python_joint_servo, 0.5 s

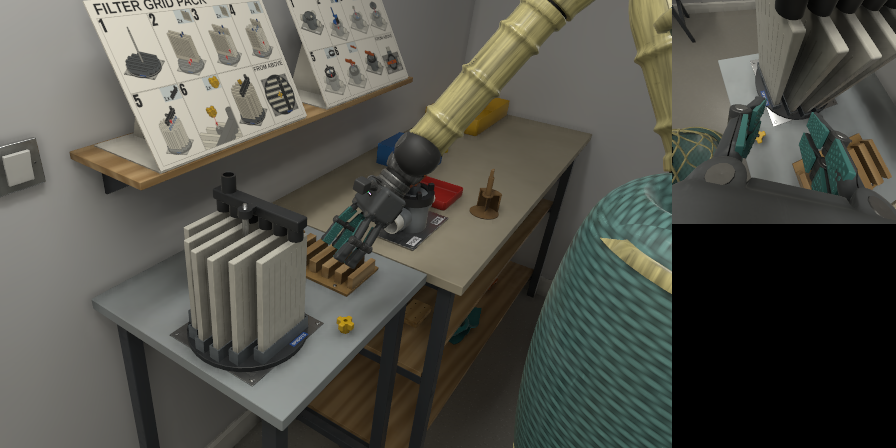R joints 150 6 32 127 -117 9 -112, 577 117 181, 18 58 -79, 95 -30 -1, 56. Torso joints 620. Camera -89 699 734, 66 -56 -49, -62 -78 6
arm.servo_j([2.614, 0.109, 0.557, 2.219, -2.048, 0.164, -1.946])
arm.gripper.move(0.056)
torso.move(0.620)

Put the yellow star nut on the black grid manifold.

arm.servo_j([2.319, 0.303, 0.760, 2.362, -2.205, -0.361, -1.813])
torso.move(0.621)
